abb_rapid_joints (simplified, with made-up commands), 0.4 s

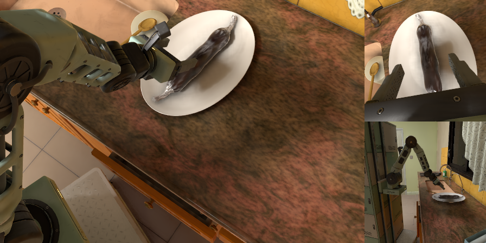R joints -3 24 21 136 -152 29 -25, 700 38 1040, 71 15 -68, 21 -98 0, 77. Torso joints 736. Camera 489 -392 1789, 15 35 -92, 81 -58 -9
MoveAbsJ [-2.9,24.1,20.9,135.5,-152.2,28.5,-24.6], v10, fine, tool0;
g_MoveTo 76.9;
Set_torso [736.1];

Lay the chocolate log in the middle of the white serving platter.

Stop;
